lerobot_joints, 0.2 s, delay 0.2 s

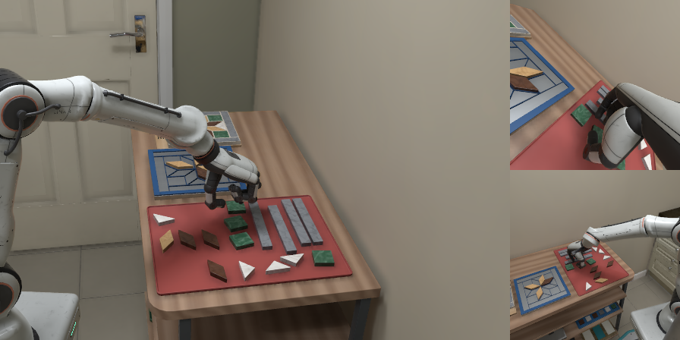R joints -43 10 108 -32 32 28, 525 409 41, 1 1 -100, 91 42 1, 18, tips 24 39 154, 24 94 156, 9 62 105, -14 57 94, -30 56 84. Torso joints 378. Base. Camera 520 -858 891, 4 86 -50, 100 -1 6
{"j1.pos": -43.4, "j2.pos": 10.3, "j3.pos": 107.7, "j4.pos": -32.3, "j5.pos": 32.4, "j6.pos": 28.2, "grip.pos": 13, "thumb_x.pos": 24.0, "thumb_y.pos": 39.1, "thumb_z.pos": 154.2, "index_x.pos": 24.1, "index_y.pos": 94.1, "index_z.pos": 156.2, "middle_x.pos": 9.2, "middle_y.pos": 62.2, "middle_z.pos": 104.8, "ring_x.pos": -14.3, "ring_y.pos": 57.2, "ring_z.pos": 93.8, "little_x.pos": -30.1, "little_y.pos": 55.6, "little_z.pos": 84.2, "t1.pos": 378.4, "forward.pos": 0.0, "left.pos": 0.0, "turn_left.pos": 0.0}

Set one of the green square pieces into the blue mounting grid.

{"j1.pos": -39.8, "j2.pos": 9.9, "j3.pos": 110.3, "j4.pos": -27.7, "j5.pos": 28.7, "j6.pos": 22.3, "grip.pos": 13, "thumb_x.pos": 23.9, "thumb_y.pos": 39.0, "thumb_z.pos": 154.2, "index_x.pos": 24.0, "index_y.pos": 94.0, "index_z.pos": 156.1, "middle_x.pos": 9.2, "middle_y.pos": 62.2, "middle_z.pos": 104.5, "ring_x.pos": -14.3, "ring_y.pos": 57.4, "ring_z.pos": 93.0, "little_x.pos": -29.7, "little_y.pos": 55.5, "little_z.pos": 84.2, "t1.pos": 378.4, "forward.pos": 0.0, "left.pos": 0.0, "turn_left.pos": 0.0}
